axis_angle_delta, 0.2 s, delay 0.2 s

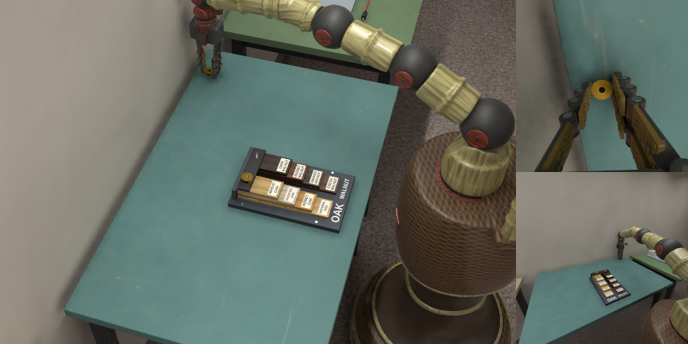R 742 -474 24, 1 -1 -100, -93 36 -1, 28. Base. Camera 580 1215 1487, 1 -65 -76, -100 0 -1

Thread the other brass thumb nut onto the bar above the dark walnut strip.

position: -0.7 1.8 1.5; rotation: 0.03 0.04 1.00 3.9; gripper: 0.0
